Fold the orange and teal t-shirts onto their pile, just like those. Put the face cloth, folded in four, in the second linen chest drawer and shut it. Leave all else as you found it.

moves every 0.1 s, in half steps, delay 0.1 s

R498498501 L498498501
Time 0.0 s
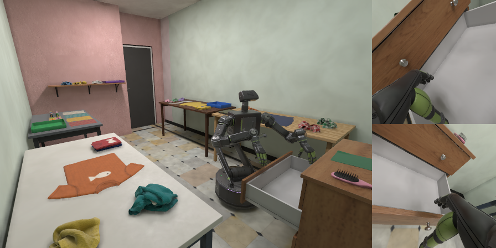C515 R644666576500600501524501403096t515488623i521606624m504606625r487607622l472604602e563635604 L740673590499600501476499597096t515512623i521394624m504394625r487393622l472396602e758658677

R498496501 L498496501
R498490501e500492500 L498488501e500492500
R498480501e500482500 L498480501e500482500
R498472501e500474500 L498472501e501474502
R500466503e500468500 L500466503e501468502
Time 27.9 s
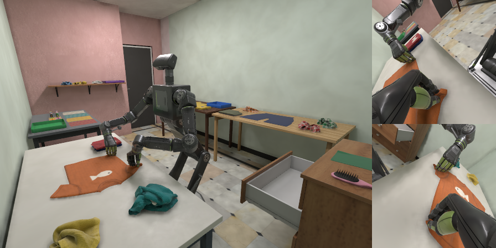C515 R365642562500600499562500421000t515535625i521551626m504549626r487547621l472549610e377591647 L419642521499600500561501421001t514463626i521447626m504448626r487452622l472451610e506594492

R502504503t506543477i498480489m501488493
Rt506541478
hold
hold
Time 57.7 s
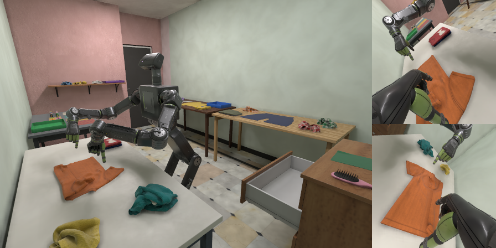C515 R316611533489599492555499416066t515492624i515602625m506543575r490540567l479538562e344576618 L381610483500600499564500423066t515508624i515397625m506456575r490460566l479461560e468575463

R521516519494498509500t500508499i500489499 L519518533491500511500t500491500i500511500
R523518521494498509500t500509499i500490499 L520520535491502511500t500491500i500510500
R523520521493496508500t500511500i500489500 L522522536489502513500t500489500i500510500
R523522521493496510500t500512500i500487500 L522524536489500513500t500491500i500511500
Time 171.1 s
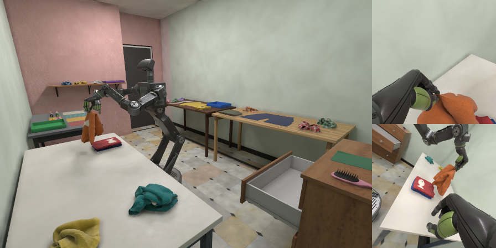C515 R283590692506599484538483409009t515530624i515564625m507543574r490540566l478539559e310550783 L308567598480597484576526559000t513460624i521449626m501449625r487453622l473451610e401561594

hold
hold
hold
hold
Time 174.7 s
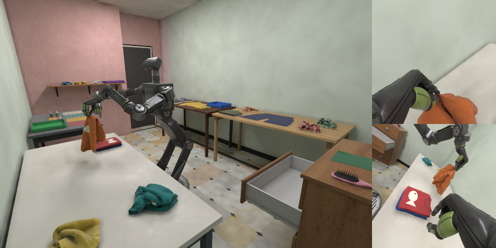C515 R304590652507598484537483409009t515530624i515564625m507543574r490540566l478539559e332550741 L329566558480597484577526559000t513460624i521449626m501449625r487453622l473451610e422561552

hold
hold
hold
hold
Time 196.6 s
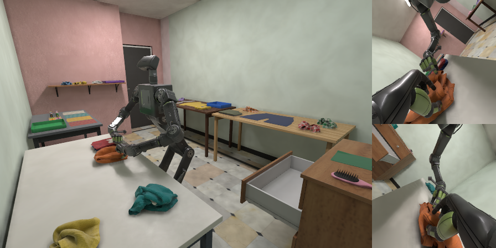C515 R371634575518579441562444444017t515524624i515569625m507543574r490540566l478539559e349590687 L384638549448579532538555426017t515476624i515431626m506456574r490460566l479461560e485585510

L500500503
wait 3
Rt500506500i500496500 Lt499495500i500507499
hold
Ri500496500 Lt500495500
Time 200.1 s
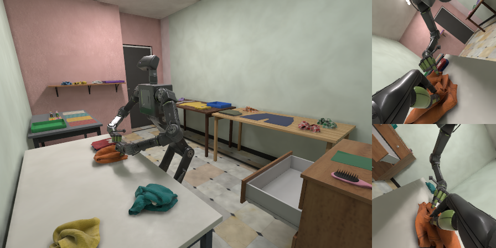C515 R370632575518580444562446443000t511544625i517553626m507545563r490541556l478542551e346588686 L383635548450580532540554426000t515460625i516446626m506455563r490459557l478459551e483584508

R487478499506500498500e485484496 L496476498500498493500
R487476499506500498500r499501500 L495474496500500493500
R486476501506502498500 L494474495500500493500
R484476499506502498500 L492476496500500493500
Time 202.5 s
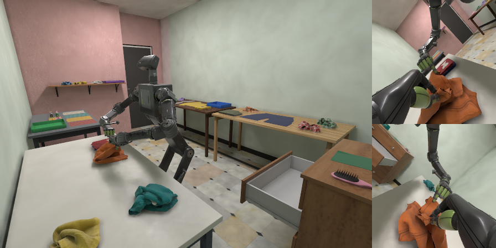C515 R360619573523587456557451434000t511544625i517553626m507545563r490543556l478542551e337578682 L377621544463587533549548427000t515460625i516446626m506455563r490457556l478459551e477575501

R481476491508500494500 L483474487503498490500
R480476490508500494500 L483474487503498490500
R479476491509500496500 L482472486503500490500e472482488
R480476493509500496500 L483474487503500490500
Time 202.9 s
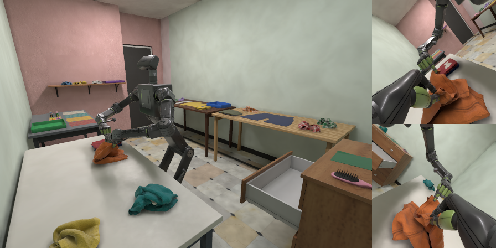C515 R356615571526588461556454431000t511544625i517553626m507545563r490543556l478542551e334576679 L374616541469588535553546429000t515460625i516446626m506455563r490457556l478459551e472572499

R480476493508502494500 L483474487501500492500
R482478493508502494500 L485476489501500492500
R484480492508500497500 L487476489501500492500
R487482492506500498500 L487478489501498492500
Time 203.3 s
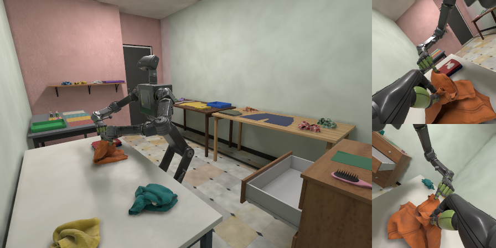C515 R351610569529590467554456428000t511544625i517553626m507545563r490543556l478542551e331573675 L370611538475590536555544429000t515460625i516446626m506455563r490457556l478459551e467569498

R489486495505500496500 L490482493502500493500
R494490499 L495490496
hold
hold
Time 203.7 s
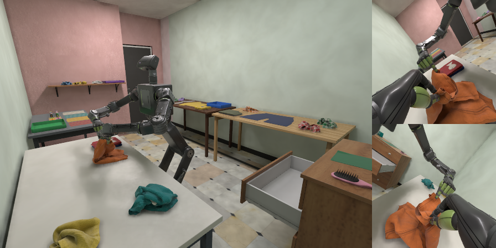C515 R348608568531590471553458427000t511544625i517553626m507545563r490543556l478542551e330572672 L368608536480590538558542430000t515460625i516446626m506455563r490457556l478459551e463567497

hold
hold
hold
B504500500
B514499500
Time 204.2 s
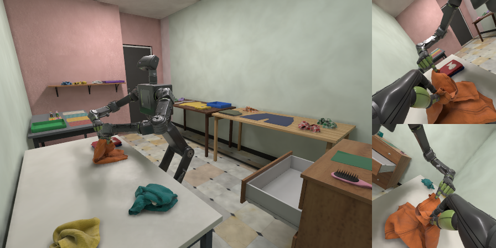C515 R348607568531590471553458427000t511544625i517553626m507545563r490543556l478542551e330572672 L368608536479590538558542430000t515460625i516446626m506455563r490457556l478459551e463567497

B527498500
B539498499
B546498499
B548497499
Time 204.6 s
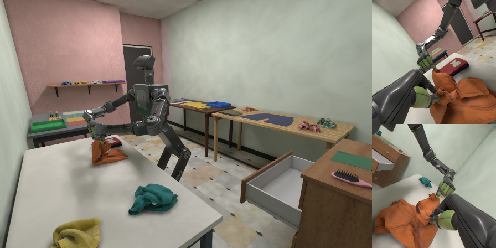C515 R338607561531590470553458427000t511544625i517553626m507545563r490543556l478542551e322572666 L357607530479590538557542430000t515460625i516446626m506455563r490457556l478459551e454567491

B546497499
B540498499
B530498499
B518499500
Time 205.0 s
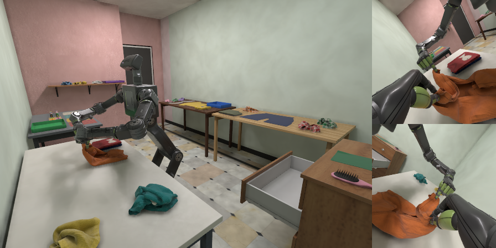C515 R321608550531590471553458426000t511544625i517553626m507545563r490543556l478542551e306572656 L340608518480590538557542430000t515460625i516446626m506455563r490457556l478459551e438567480

hold
R505496504
hold
hold
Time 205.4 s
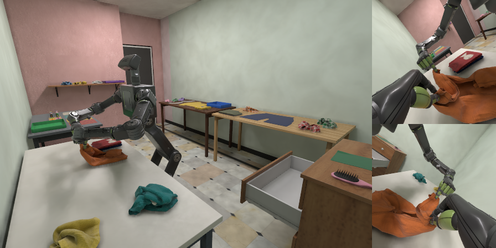C515 R320607549531590470553458426000t511544625i517553626m507545563r490543556l478542551e302572654 L339607517479590538557542430000t515460625i516446626m506455563r490457556l478459551e435567477

hold
hold
hold
hold
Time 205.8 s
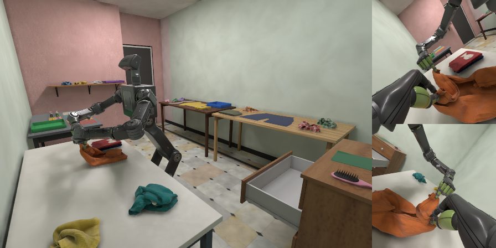C515 R319608549531590470553458426000t511544625i517553626m507545563r490543556l478542551e302572653 L339608517480590538557542430000t515460625i516446626m506455563r490457556l478459551e434567477

hold
hold
hold
R495504496502500499500 L495504496500500497500
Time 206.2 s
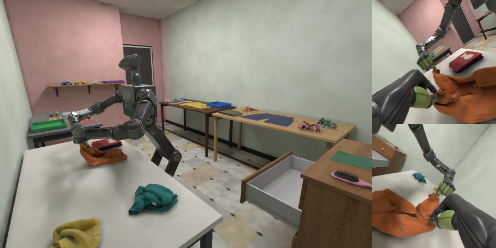C515 R320607549531590470553458426000t511544625i517553626m507545563r490543556l478542551e302572653 L339608517480590538557542430000t515460625i516446626m506455563r490457556l478459551e434567477

R490508493503500498500 L490508493502500496500
R486510491505502496500 L486510491502498496500
R485512489505502496500 L486512491501498494500
R485514489505502496500 L485514489501498494500
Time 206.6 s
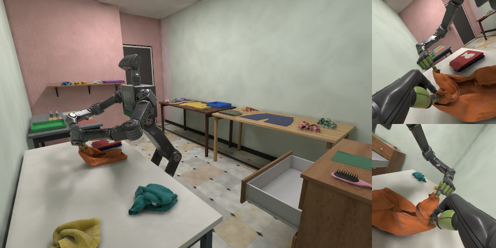C515 R317610547533590473551459425000t511544625i517553626m507545563r490543556l478542551e302573650 L336610515482590539559542431000t515460625i516446626m506455563r490457556l478459551e432568478

R482516489506502498500 L483516487502500493500
R481518487506502498500 L482518486502500493500
R481518487506500495500 L481518487501498492500
R479520485506502495500 L479520485501498492500
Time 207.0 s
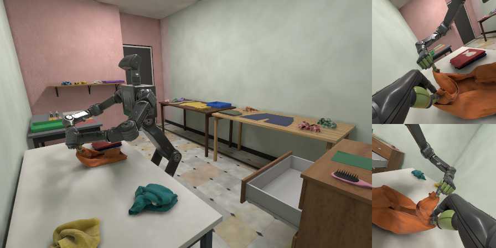C515 R313614544535591476550461423000t511544625i517553626m507545563r490543556l478542551e302574645 L333614512486590540561540432000t515460625i516446626m506455563r490457556l478459551e426570479

R479520485506502495500 L479520485502498493500
R479522485506502495500 L478520487502498493500
R478522484508502497500 L477520485501498492500
R477522485506502498500 L478522484500498493500
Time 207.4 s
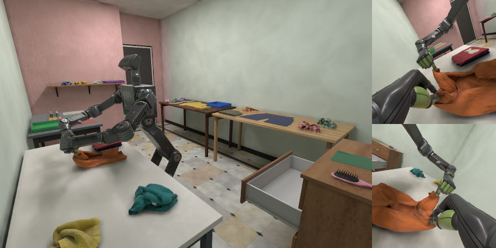C515 R308619541538590481547463420000t511544625i517553626m507545563r490543556l478542551e302575638 L328619509491590542565537433000t515460625i516446626m506455563r490457556l478459551e419571482

R477522485504502499500 L478524484499498496500
R479522485503502500500 L479524485499498498500
R481522487502502503500 L479522485497498500500
R481524487501504504500 L482520486496498501500
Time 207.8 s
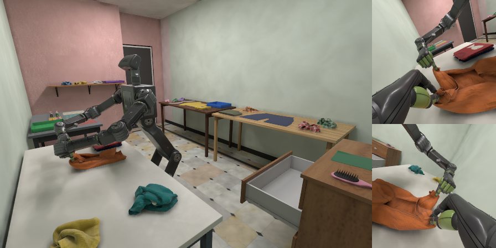C515 R303624537539591483546465419000t511544625i517553626m507545563r490543556l478542551e303576631 L323625505494591542567535434000t515460625i516446626m506455563r490457556l478459551e411573485

R481522487501504504500 L481520487496496501500
R483520487 L482520489496496501500
R482520489501502504500 L483520487496498501500
R485520489 L483520487497498500500
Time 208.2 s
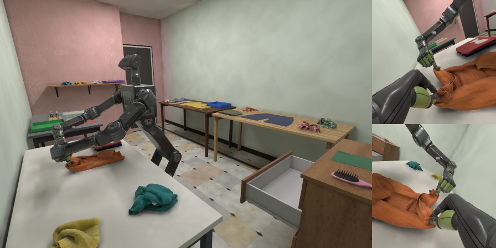C515 R299630534536592483546467417000t511544625i517553626m507545563r490543556l478542551e304577624 L318630502493592539568534435000t515460625i516446626m506455563r490457556l478459551e404573489

R485516489500502503500 L485518489497498500500
R486514491501502502500 L487516492497498500500
R490512493501502502500 L491512494497498500500
L496506498
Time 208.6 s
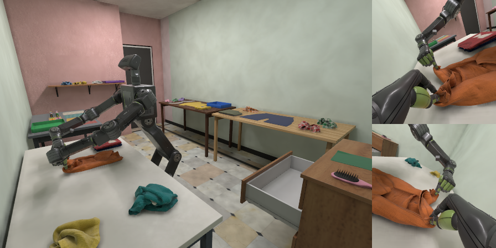C515 R295634532535592483545468417000t511544625i517553626m507545563r490543556l478542551e306577618 L315634499493592538569532435000t515460625i516446626m506455563r490457556l478459551e397573494

R500500500
hold
hold
hold
hold
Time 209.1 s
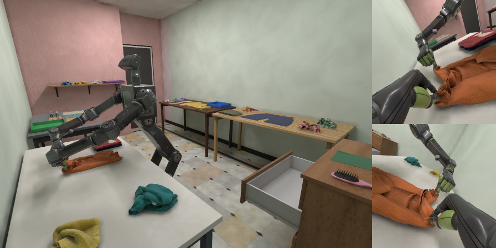C515 R294635531534592483545468417000t511544625i517553626m507545563r490543556l478542551e306577616 L314635499492593537569532435000t515460625i516446626m506455563r490457556l478459551e395573495

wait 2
R502498503t508535482i507463478m500500501l500500501 L503496500t505464480i508537479
R500498503t506515493i503483491m500499504r500500503 Lt502483492i503517492m500501505r500502503l500501501
Rt505490499i499510500m500497506r501496506l501498504 L500496500t501507498i500494498m500501509r500501505l501502506
R500496500t504480500i498517500m500500506r501496507l501497507 Lt500515499i499484499m500501506r500502506l501502507
Rt506480500i498519500m500500503r500499506 L503496500t500518500i499483499
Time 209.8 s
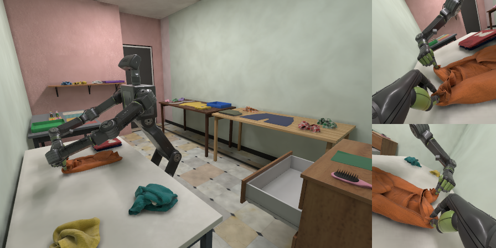C515 R294635531534592483545468417000t512539624i517556625m507543568r490541561l478540554e306577616 L314635498492593537569532435000t516462624i516444625m506456570r490459560l479460555e394573496

R500496503t502487500m500500502 L504498499t499513501m500500502r500500502l500500503
R500498503t500496500i499503500m500500502r500500502l500500502 Lt500504500i500497500r500500502
R497496502i500499500m500500502r500500501 L503494500t500499500i500501501m500500502r500500502
R495486506498500504500t499501500m500500502r500500501 L505486494497500502500m500500502r500500502l500500501
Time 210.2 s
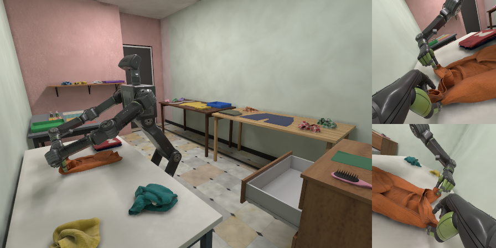C515 R293635532534592483545468417019t515523624i515571625m507543571r490540565l479539559e306577615 L314635498492593537569532435019t515477624i515429625m506456572r490459564l479461559e393572496

R489476513498500507500t500501500m500500502 L509476486494500505500m500500502r500500502
R486472518497500510500m500500502e483486527 L516470481493500508500
R484470519495500511500e482484530 L519468481493502508500e530486470
R487468519495500511500 L517470483490502507500
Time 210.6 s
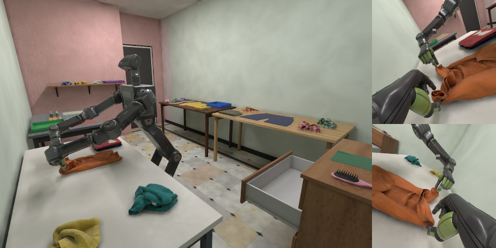C515 R290630534529594481547469417017t515524624i515570625m507543574r490540566l478539559e304575619 L315630494489594533568532434017t515476624i515430626m506457574r490460566l478461560e398572492

R490468517495500511500 L514468485490500507500
R493470515494500512500 L513470491490500507500
R498474511495500514500 L510472497489500508500
R506476508498500514500 L511474505488500507500
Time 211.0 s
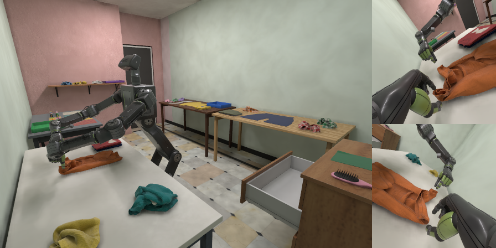C515 R288624537521595478549470418017t515524624i515570625m507543574r490540566l478539559e301573628 L318624491484595526566530431017t515476624i515430626m506457574r490460566l478461560e406569486

R514476509498500514500 L515476511486500505500
R522476513498500514500 L521476519486500505500
R529478519499500516500 L529478526486498505500
R535480521501500514500 L534480532486498505500
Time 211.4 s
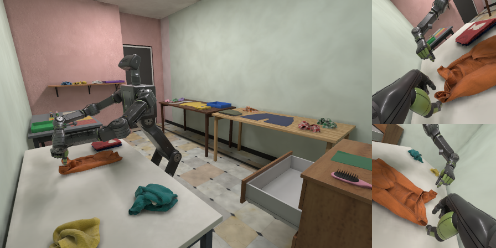C515 R290620539510597476552474419017t515524624i515570625m507543574r490540566l478539559e300571636 L321620493480597516565525428017t515476624i515430626m506457574r490460566l478461560e415567481

R539482523501500514500 L537482537486500505500e549482482
R542484524499500513500e495482541 L541484542488500504500e545480484
R545488524499502513500 L541486542488500504500e542482487
R547490523498502511500 L541490542490500503500e537484490
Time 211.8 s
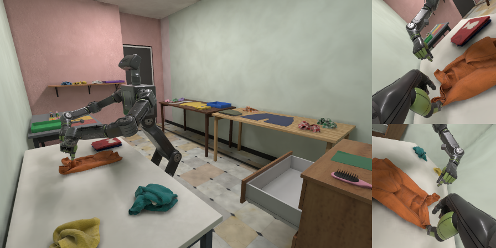C515 R298616544500597476555480419017t515524624i515570625m507543574r490540566l478539559e299568645 L329616501477597506565520426017t515476624i515430626m506457574r490460566l478461560e426563477

R545490521498500511500 L539492543490500503500
R541494519500500510500 L535494541491500504500
R539496516500500507500 L531496539492500503500
R525498511 L519496523
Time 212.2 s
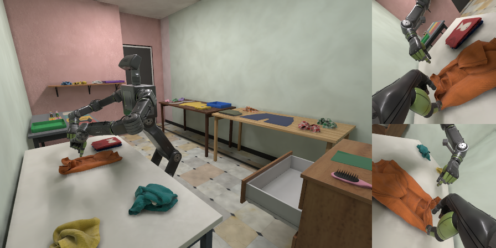C515 R307615548492597476555484418017t515524624i515570625m507543574r490540566l478539559e299565652 L337615509474597499564516425017t515476624i515430626m506457574r490460566l478461560e434560475

hold
R501498502500500500500
R500498500
hold
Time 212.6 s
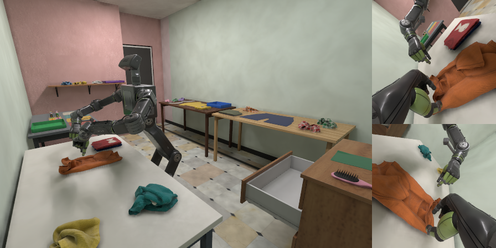C515 R309615549491597476556485418017t515524624i515570625m507543574r490540566l478539559e299565654 L338615511474597498564516425017t515476624i515430626m506457574r490460566l478461560e436559474

L502498503
R504504499500500503500 L501504504498500501500
R506516495499500506500 L498516507495498504500
R509526491498500507500 L494526509492498503500
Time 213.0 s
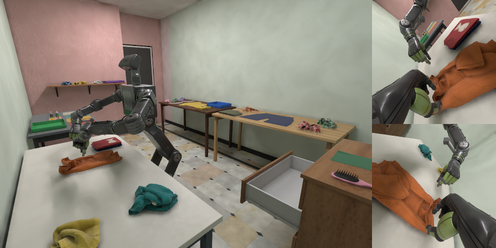C515 R309616549490596476556485418017t515524624i515570625m507543574r490540566l478539559e299565654 L338616511474596497564515425017t515476624i515430626m506457574r490460566l478461560e436559474

R511532487499502508500 L493534510491498504500
R511536485498502511500 L492538513491498504500
R514540485498502511500 L491540514491498504500
R514542485497502512500 L491540514489498505500e483516507
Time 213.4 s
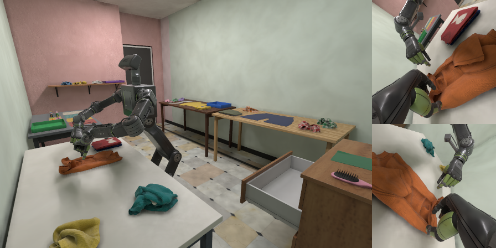C515 R311624545483595475556488418017t515524624i515570625m507543574r490540566l478539559e300568651 L336624513471595491565512425017t515476624i515430626m506457574r490460566l478461560e434562476

R514542485497502512500 L491542514489498505500
R514540485497502512500 L491540514489498505500
R512538486498502511500 L491538514489498505500
R511534487498500511500 L493534510489498505500
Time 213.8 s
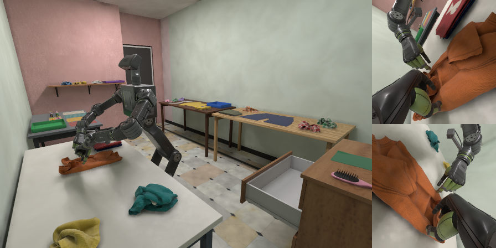C515 R313632542476593473556491417017t515524624i515570625m507543574r490540566l478539559e302574648 L334632516468593484565509425017t515476624i515430626m506457574r490460566l478461560e430567478

R509530489499500508500 L494530509492498506500
R503520488498502507500 L491520504495498504500
R492508489 L486508495
R483498487 L483498487498500501500
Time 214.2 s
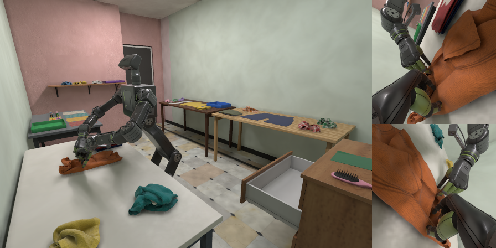C515 R314639539469591472555493417017t515524624i515570625m507543574r490540566l478539559e305579645 L331639517466591478566507425017t515476624i515430626m506457574r490460566l478461560e429573480

R479496485 L481496487
R478496484 L478498484498500501500
R477498482500500503500 L477498482
R476496481 L476496481498500501500
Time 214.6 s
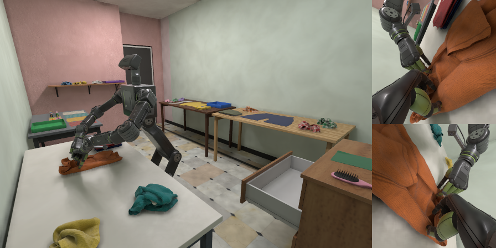C515 R309639535469591472555493417017t515524624i515570625m507543574r490540566l478539559e304578642 L326639513465591477566507425017t515476624i515430626m506457574r490460566l478461560e425572480

R476496481498500501500 L474496482
R472496478 L473496480500500503500
R472496478498500501500 L472498478
R472498478497500502500 L471498477498500501500
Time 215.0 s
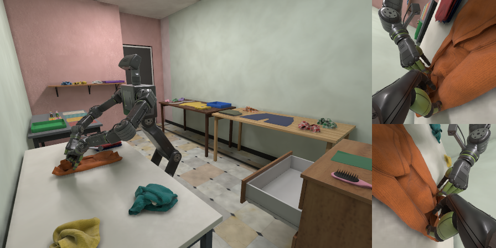C515 R304638531468590471555493417017t515524624i515570625m507543574r490540566l478539559e303577637 L321639509464590477566507425017t515476624i515430626m506457574r490460566l478461560e421570481

R469498478 L469498478497500502500
R468496476e495488469 L469496478
R468496476500500503500 L468496476
R471498477 L470498475e470498510
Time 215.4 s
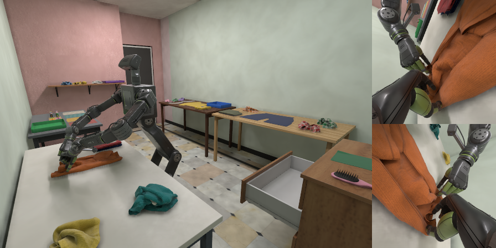C515 R297638526467590470555493417017t515524624i515570625m507543574r490540566l478539559e302575632 L314639504463590475566507425017t515476624i515430626m506457574r490460566l478461560e415569482

R468498476 L470498475e471500511
R468498476498500501500 L471498477500500503500e473506514
R469498478 L471498477
R472500478 L471500477498500501500
